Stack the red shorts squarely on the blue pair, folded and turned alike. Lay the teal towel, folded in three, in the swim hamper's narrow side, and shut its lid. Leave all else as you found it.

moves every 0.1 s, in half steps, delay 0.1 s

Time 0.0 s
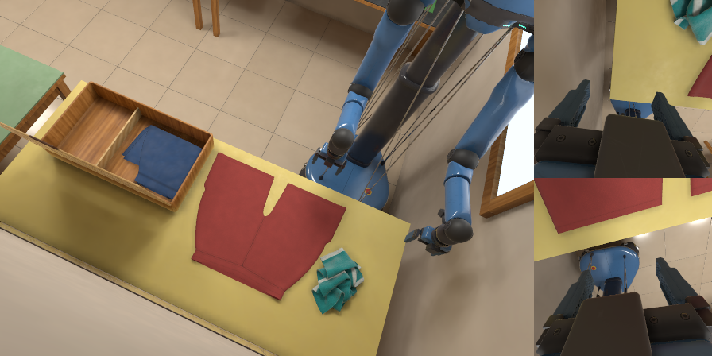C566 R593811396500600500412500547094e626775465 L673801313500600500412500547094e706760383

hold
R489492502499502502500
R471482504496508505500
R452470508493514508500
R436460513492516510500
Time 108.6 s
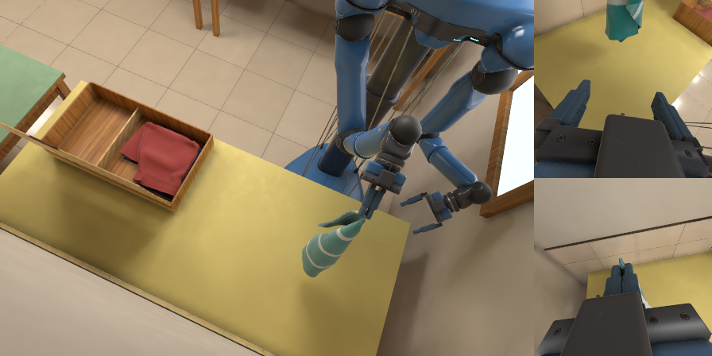C566 R583701311463547420409500542006e598745391 L653777332421557478473500596093e685774418

hold
hold
hold
hold
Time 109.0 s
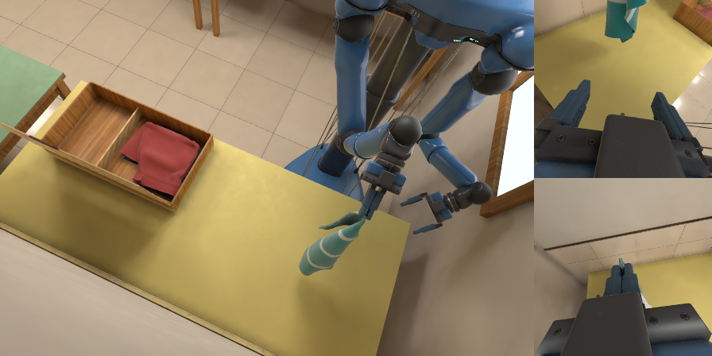C566 R583700310463548420409500542006e598745390 L653777332421557478473500596093e685774418

hold
hold
hold
hold
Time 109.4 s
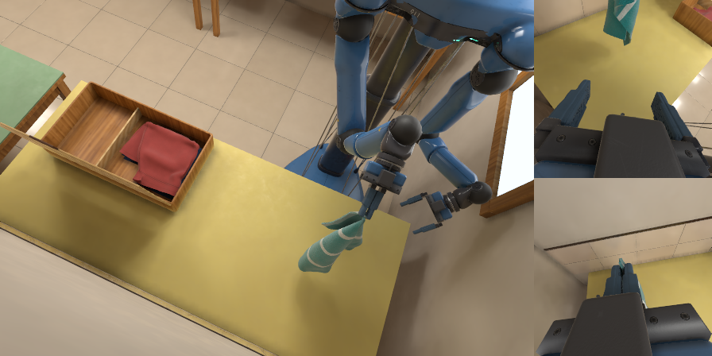C566 R583700311463547420409500542006e598745390 L653777332421557478473500596093e685774418

hold
hold
hold
hold
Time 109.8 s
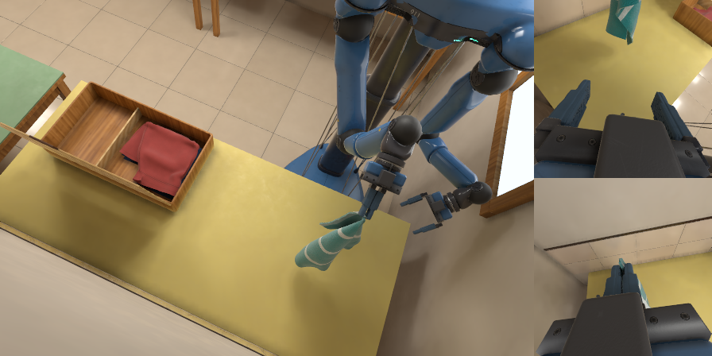C566 R583700310463547420409500542006e598745390 L653777332421557478473500596093e685774418

hold
hold
hold
hold
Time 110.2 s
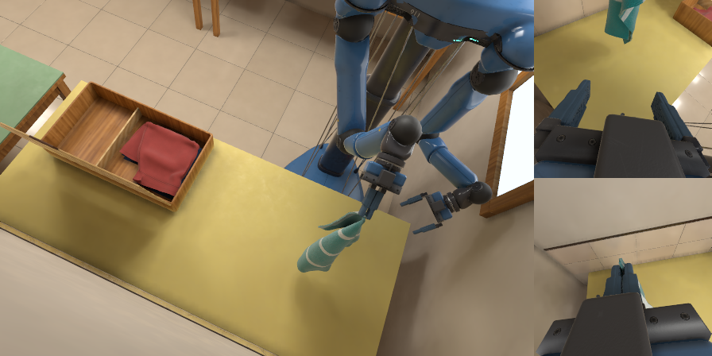C566 R583700310463547420409500542006e598745390 L653777332421557478473500596093e685774418

hold
hold
hold
hold
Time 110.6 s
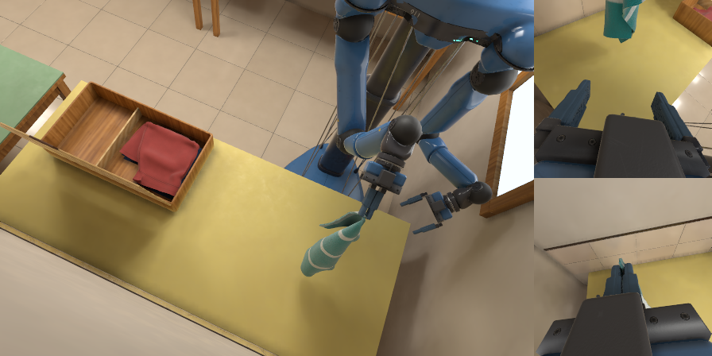C566 R583700310463547420409500542006e598745390 L653777332421557478473500596093e685774418

hold
hold
hold
hold
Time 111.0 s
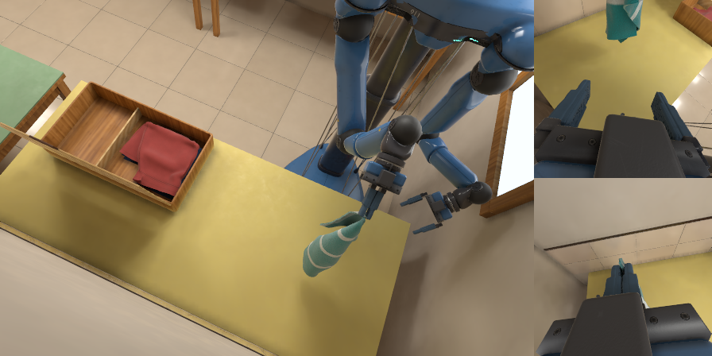C566 R583700310463547420409500542006e598745390 L653777332421557478473500596093e685774418

hold
hold
hold
hold
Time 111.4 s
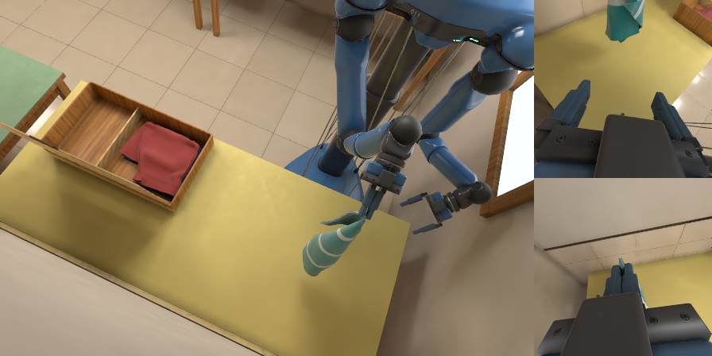C566 R583700310463547420409500542006e598745390 L653777332421557478473500596093e685774418

hold
hold
hold
hold
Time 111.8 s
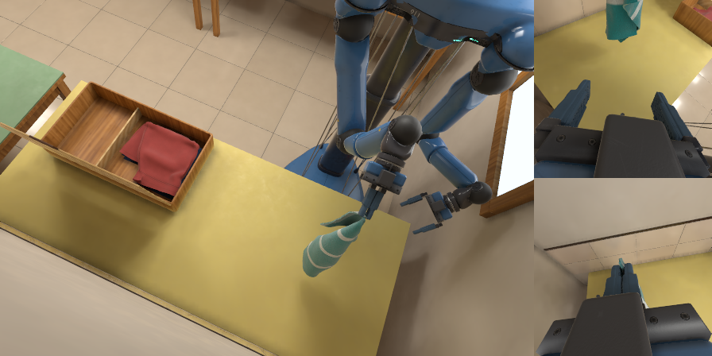C566 R583700310463547420409500542006e598745390 L653777332421557478473500596093e685774418

hold
hold
hold
hold
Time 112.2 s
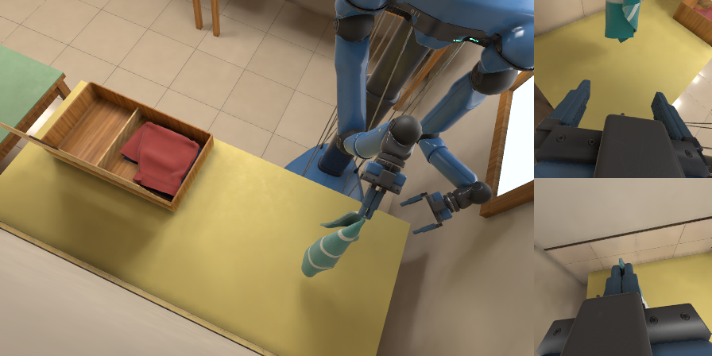C566 R583700310463547420409500542006e598745390 L653777332421557478473500596093e685774418

hold
hold
hold
hold
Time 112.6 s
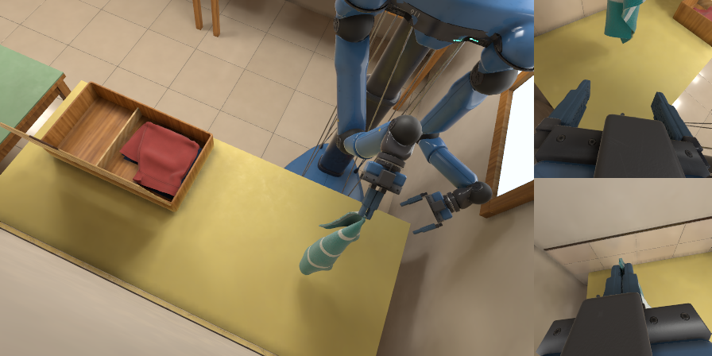C566 R583700310463547420409500542006e598745390 L653777332421557478473500596093e685774418

hold
hold
hold
hold
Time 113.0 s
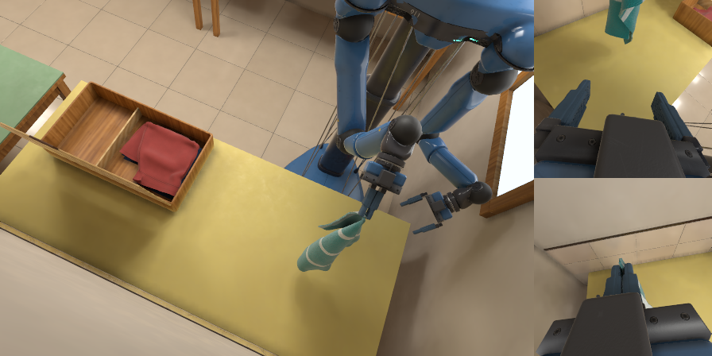C566 R583700310463547420409500542006e598745390 L653777332421557478473500596093e685774418

hold
hold
hold
hold
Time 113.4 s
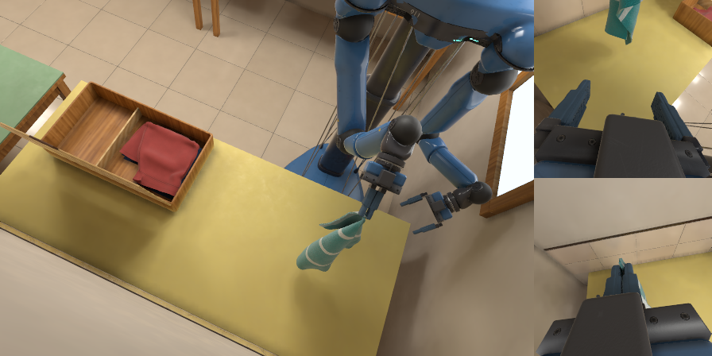C566 R583700310463547420409500542006e598745390 L653777332421557478473500596093e685774418

hold
hold
hold
hold
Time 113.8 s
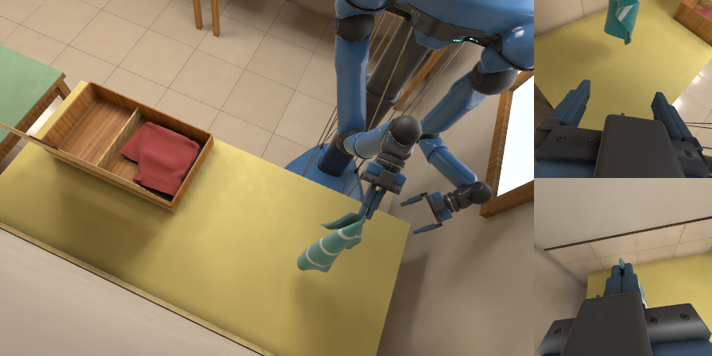C566 R583700310463547420409500542006e598745390 L653777332421557478473500596093e685774418

hold
hold
hold
hold
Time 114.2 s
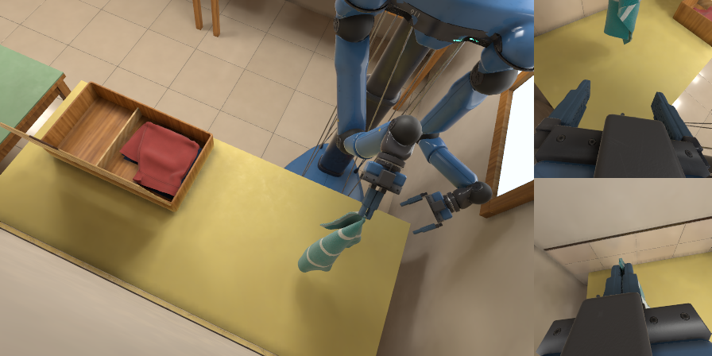C566 R583700310463547420409500542006e598745390 L653777332421557478473500596093e685774418

hold
hold
hold
hold
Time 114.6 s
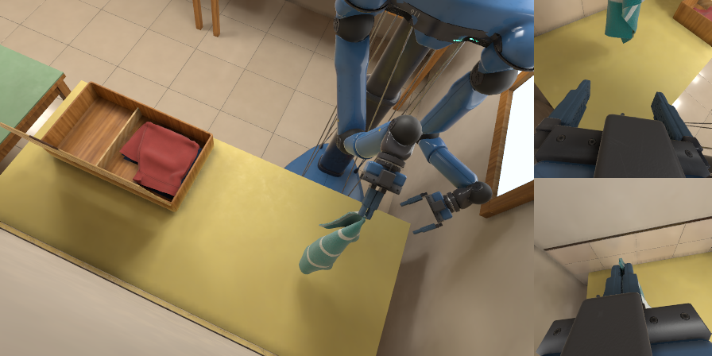C566 R583700310463547420409500542006e598745390 L653777332421557478473500596093e685774418

hold
hold
hold
hold
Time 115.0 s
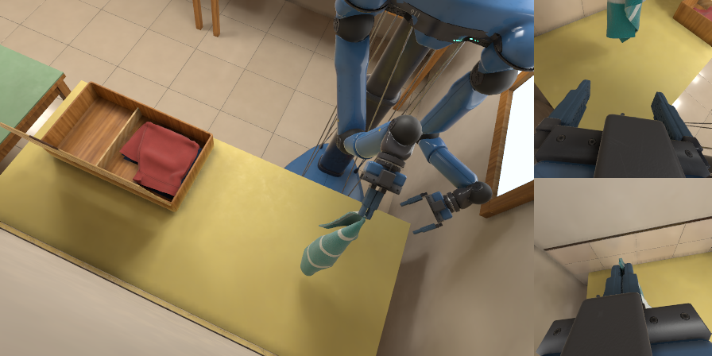C566 R583700310463547420409500542006e598745390 L653777332421557478473500596093e685774418

hold
hold
hold
R499500502498504495500 L497498501
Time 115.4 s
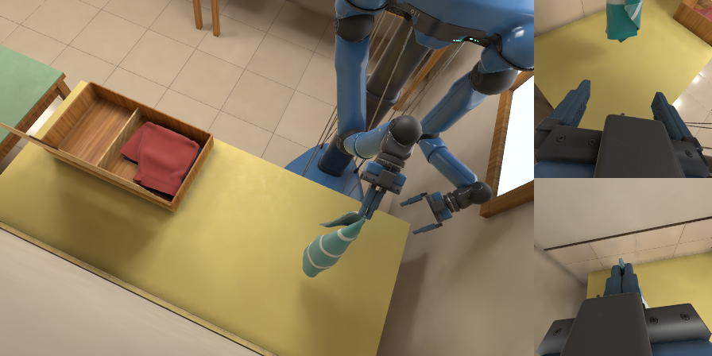C566 R583700310463547420409500542006e598745390 L653777332421557478473500596093e685774418

R499500504495506490500 L495496502499498502497
R497500503492508487500 L492496504499498504500
R494500504492512482500 L490496505499496504500
R494500504492514480500 L487494506498496506497
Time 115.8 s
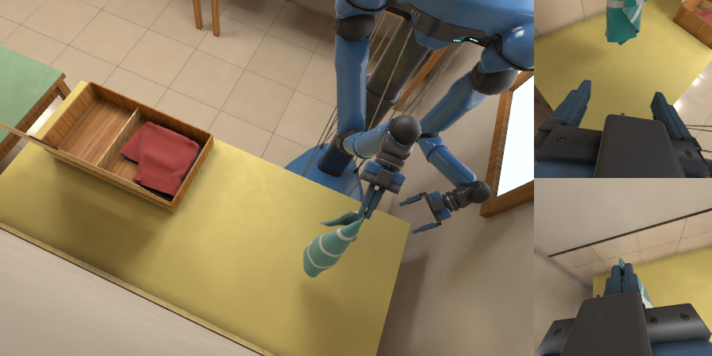C566 R582701311463547420412510546006e598745391 L651777332420556476472500596090e685774419

R496498505492512480500 L488494504498496506496
R496500505492512480500 L488494504499496504500
R496500505490512480500 L490494505499496504500
R496500505490512480500 L490494505496496505500
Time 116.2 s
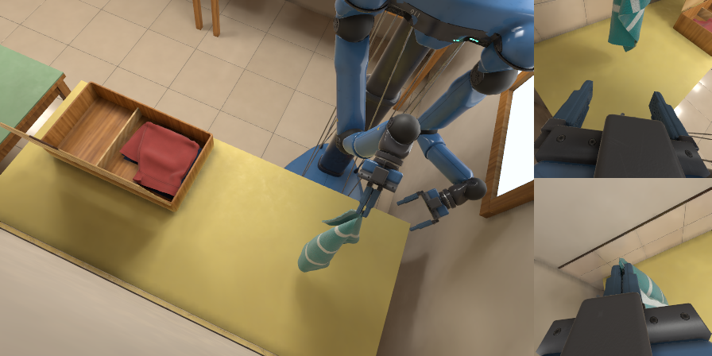C566 R581701312463548421420526554006e598745391 L649775333419553473469500595086e684773422

R494500504493514478500 L488494504496496505496
R494500504492514480500 L488496504499496504500
R497500503490512480500 L490496505499496504500
R497502503492512480500 L490494505498496506500
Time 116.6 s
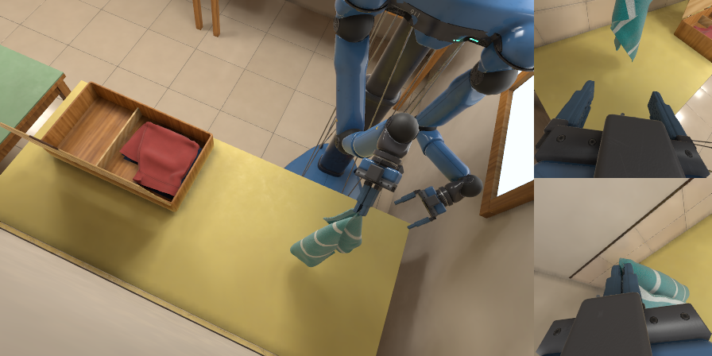C566 R580701313462549421431542559006e597745391 L646774334419550470465501594082e684773426

R496500505492512480500 L488494504498496506495
R496500505490512480500 L488494504499496504500
R496500505492512480500 L490494505499496504500
R496500505492512480500 L490496505498496506500
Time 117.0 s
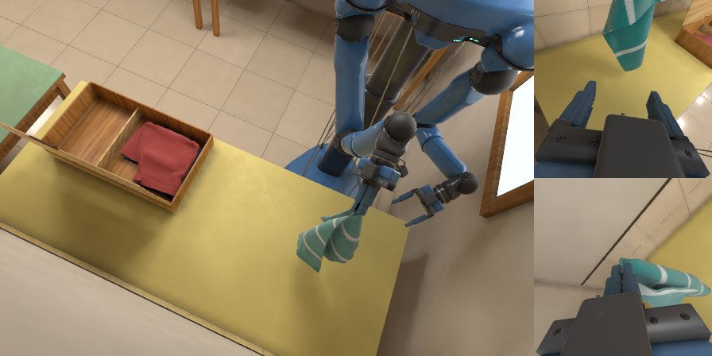C566 R579701313463549422444556562006e596746391 L644773335418546466463501593077e684773429

R496500505490514480500 L490496505498496506496
R494502504492514480500 L490494505499496504500
R494500504492512480500 L488494504499496504500
R497500503490512480500 L488496504496496505500
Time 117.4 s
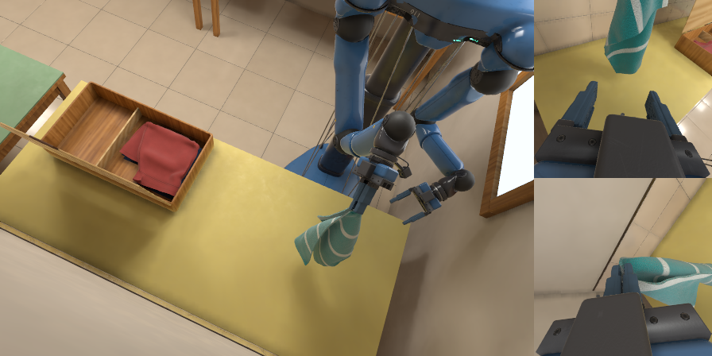C566 R578702314462550422460567563006e596746391 L641772336418543463460500591073e684772433

R496500505492512480500 L490496505496496505496
R496500505492512480500 L490494505499496504500
R496500505490512480500 L488494504499496504500
R496502505492512480500 L490494505498496506500
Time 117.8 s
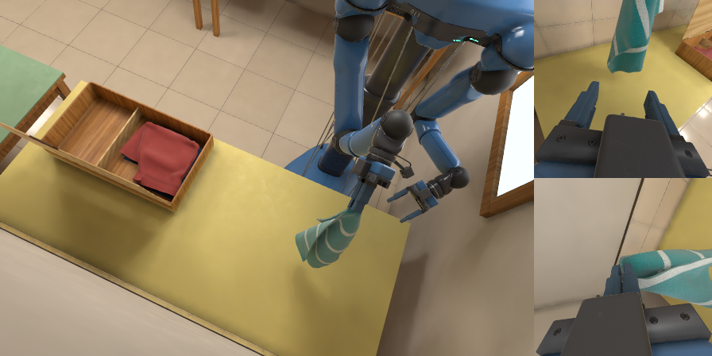C566 R577702315463551422477576561006e595746391 L638771337417540460457501590069e685771437

R495500502492512480500 L490494505498496506496
R495500502492514480500 L490496505499496504500
R496500505490514480500 L490496505499496504500
R496500505490512480500 L488494504498496506500
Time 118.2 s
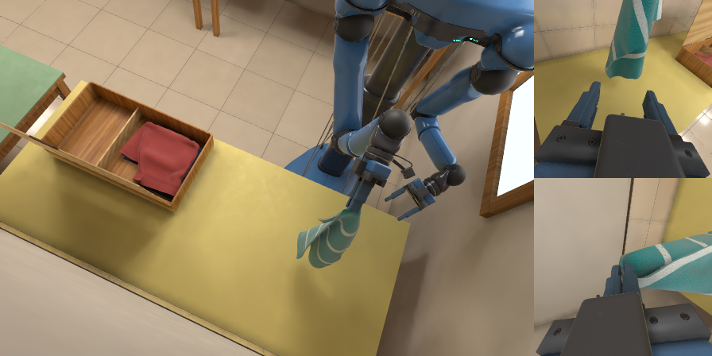C566 R576702316463552423496582557006e594746391 L636770338417536457454500589065e686770440

R496500505492512480500 L488494504498496506495
R496500505492512480500 L490494505499496504500
R497500503492512480500 L490494505497496503500
R497502503493510483500 L492496504497496503500
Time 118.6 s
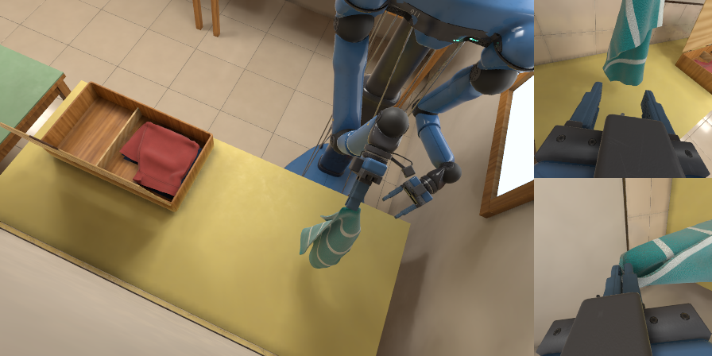C566 R575702317464552423514585551006e593746391 L634769339418533454451500587060e688769443

R497500501495506490500 L494498504
R499500502498502495500
L500498500499500502500
hold
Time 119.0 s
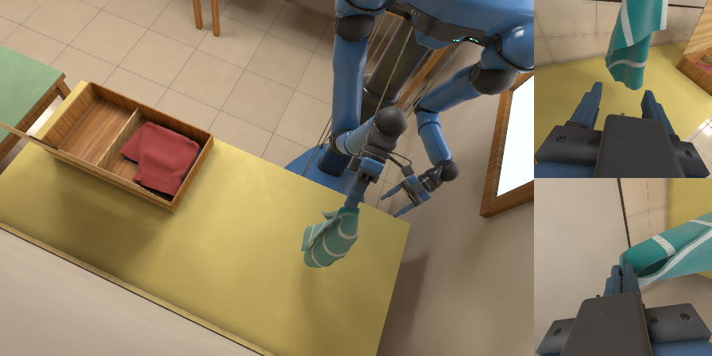C566 R575703317465552422522585548006e593746391 L633769339418531452450500587060e689768445

R500498500
hold
hold
hold
